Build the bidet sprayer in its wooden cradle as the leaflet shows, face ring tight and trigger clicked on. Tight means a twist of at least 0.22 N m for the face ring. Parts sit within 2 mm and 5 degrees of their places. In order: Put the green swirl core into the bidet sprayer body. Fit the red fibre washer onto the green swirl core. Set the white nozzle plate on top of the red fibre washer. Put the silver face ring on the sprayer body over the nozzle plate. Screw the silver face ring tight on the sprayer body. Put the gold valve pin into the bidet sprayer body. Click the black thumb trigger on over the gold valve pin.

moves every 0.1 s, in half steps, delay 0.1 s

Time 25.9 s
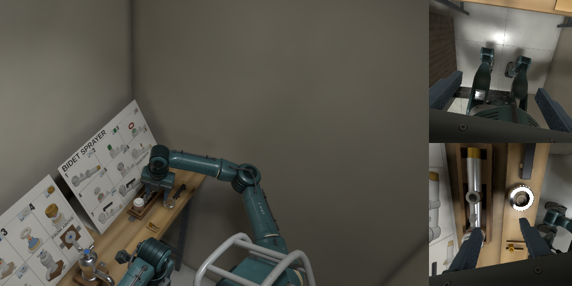C545 R490797472499600500599501485056e563755468 L495759365500600500556500583110e460718299

R549520514498474498500
R531522508500478498500
R518520504500486500500
R508514501500494500500
R502506500
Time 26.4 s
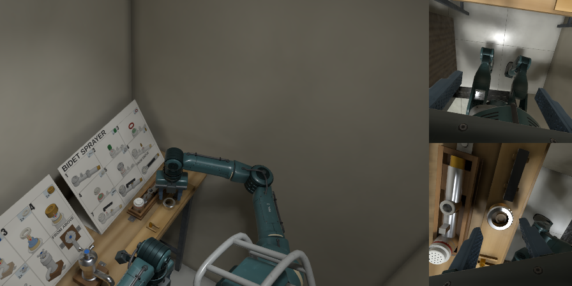C545 R500802475499600500600501505056e575758471 L495759365500600500556500583110e460718299

hold
hold
R498520502e500500500
R498540504
R498542504
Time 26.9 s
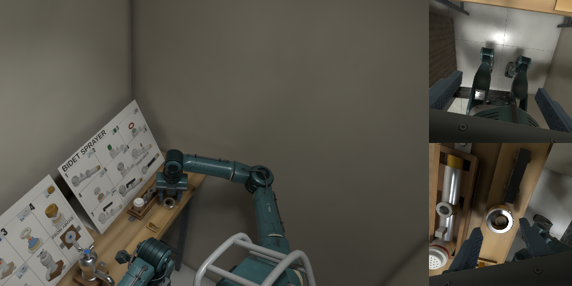C545 R500805475499600500600501505056e575759471 L495759365500600500556500583110e460717299

R500530502
R500514500
hold
hold
hold
R500500500500500500460
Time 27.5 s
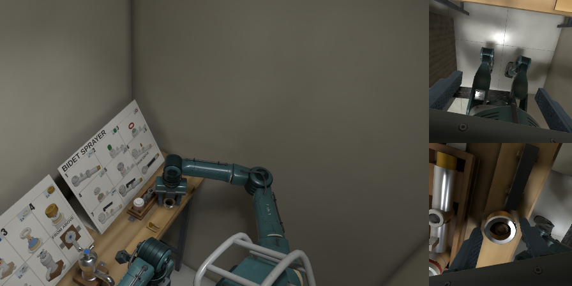C545 R499811476499600500600501505056e575761471 L495759365500600500556500583110e460717299

R500500500500500500460
R500500500500500500460
R500500500500500500460
R500500500500500500490
R500500500500500500490
R500488500500500500490
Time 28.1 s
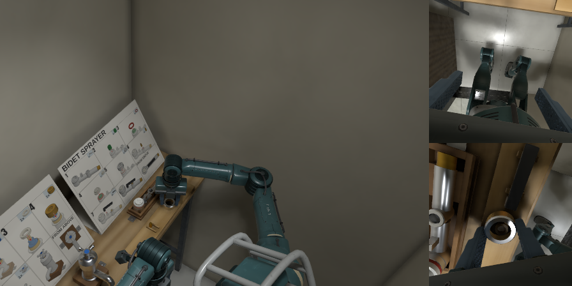C545 R499811476499600500600501505045e575761471 L495759365500600500556500583110e460717299

R498466500
R490446499500492500500
R478436496500478500500
R463438490500470500500
R449446484500466500500
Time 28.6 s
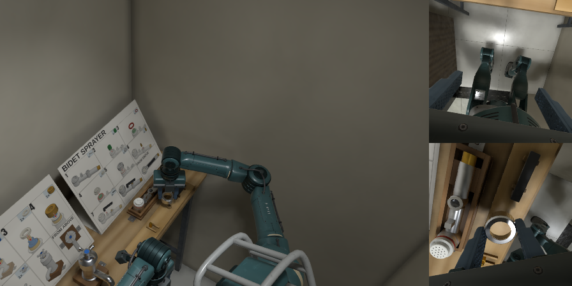C545 R496799475499600500599501516045e572758470 L495759365500600500556500583110e460717299

R441462483500466500500
R436472483500466500500e434478476
R436484483500466500500e432484474
R438494481502464500500e439490473
R447504484502468500500
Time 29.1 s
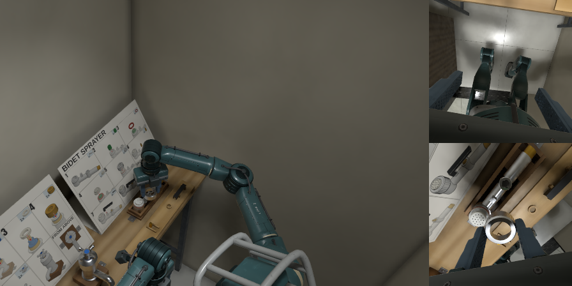C545 R480791470500600499589501546045e555752465 L495759365500600500556500583110e460717299

R461508490500472502500
R475510493500478502500
R486512496500486500500
R494510499500492500500
hold
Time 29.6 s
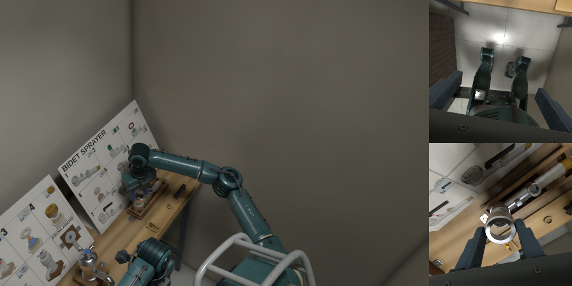C545 R472793468500600500577501564045e546753460 L495759365500600500556500583110e460717299

R500500500
hold
hold
R500516500
R500532502
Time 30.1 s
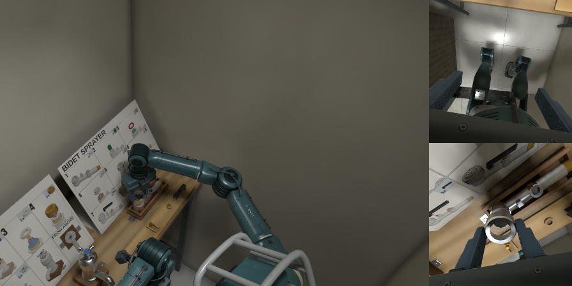C545 R472794468499600500576501564045e546753460 L495759365500600500556500583110e460717299

R500536502
R500528500
R500522498
R500518500
R500510500
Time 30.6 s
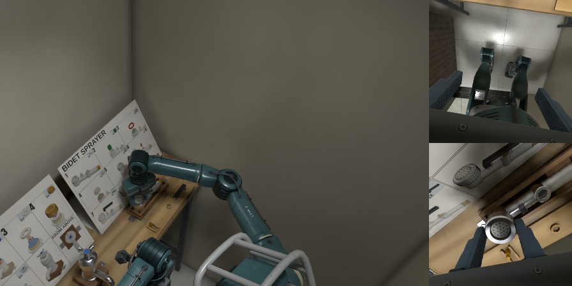C545 R472802468499600499577501564045e547757461 L495759365500600500556500583110e460717299

hold
hold
R500502500500526500500
R500502500500552500500e498496500
R500502500500574500500
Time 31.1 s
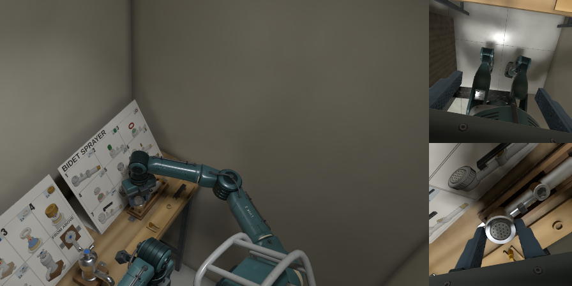C545 R472802468499600500584501554045e547757462 L495759365500600500556500583110e460717299

R500502500500588500500
R500502500500600500500e500496500
R500502500500608500500
R500502500500610500500
R500502500500612500500e498498500
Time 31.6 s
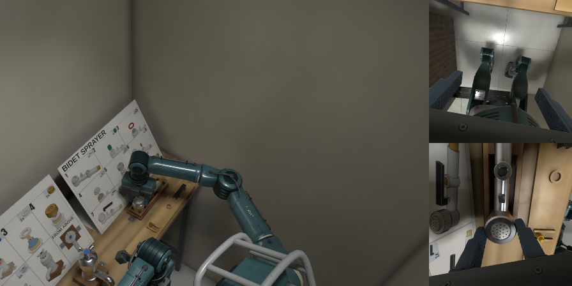C545 R472802468499600500595501469045e547756462 L495759365500600500556500583110e460717299

R500502500500610500500
R500502500500606500500e500496500
R500502500500594500500
R500502500500574500500
R500502502500544500500
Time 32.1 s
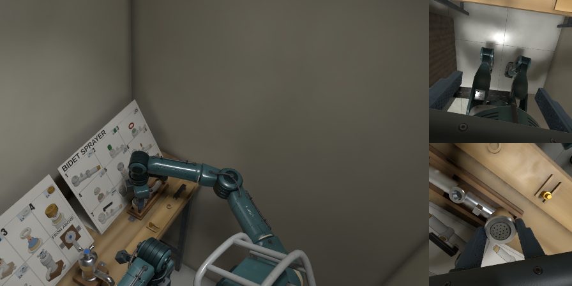C545 R472802468499600500531500405045e547756462 L495759365500600500556500583110e460717299

hold
hold
R500502500500500500500
hold
R500502500500500500510
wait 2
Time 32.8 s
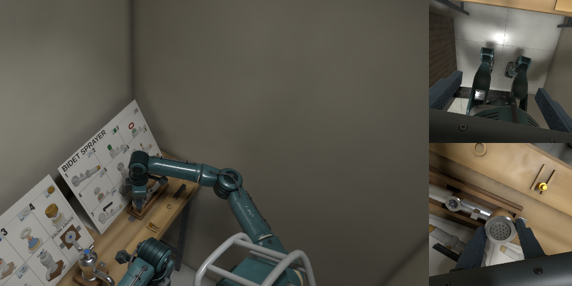C545 R472802468499600500518500402048e547756462 L495759365500600500556500583110e460717299

hold
R500500500500496500500
R500500500500476500500
R500500500500452500500e502492498
R500500500500432500500
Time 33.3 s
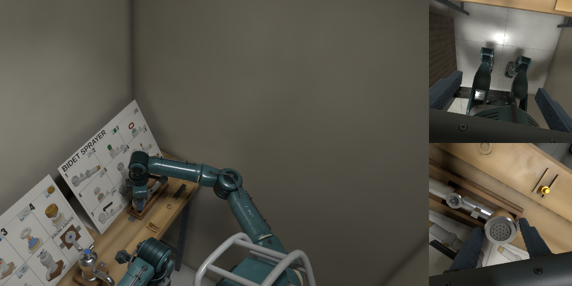C545 R472802468499600500530500405055e547756462 L495759365500600500556500583110e460717299

R500498500500416500500
R500500500500404500500
R500500500500398500500
R500500500500396500500e500498500
R500500500500396500500
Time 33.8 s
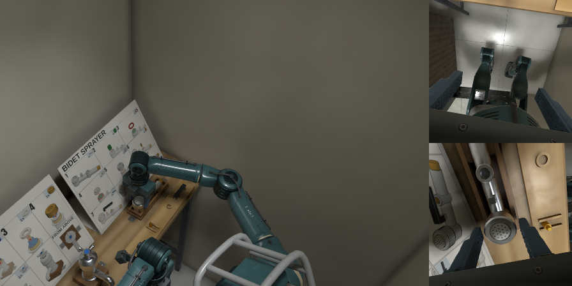C545 R472802468499600500591501459055e547757462 L495759365500600500556500583110e460718299

R500500500500394500500
R500500500500394500500
R500500500500394500500
R500500500500396500500e498498500
R500500500500396500500
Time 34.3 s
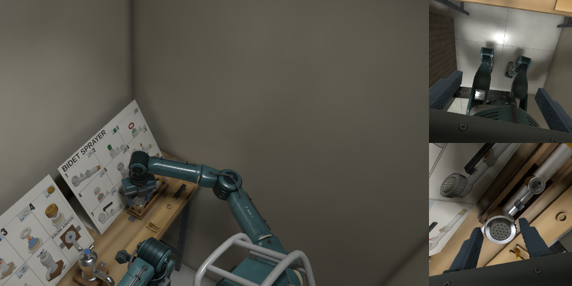C545 R472802468499600500585501553055e547758462 L495759365500600500556500583110e460718299

R500498500500396500500
R500500500500394500500
R500500500500394500500e496500500
R500500500500394500500
R500500500500396500500
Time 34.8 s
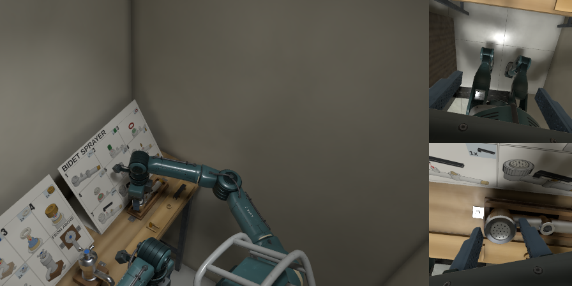C545 R472802468499600499503501600055e547758462 L495759365500600500556500583110e460717299

R500500500500394500500e498500500
R500500500500394500500
R500500500500396500500
R500502500500396500500e498502500
R500500500500396500500
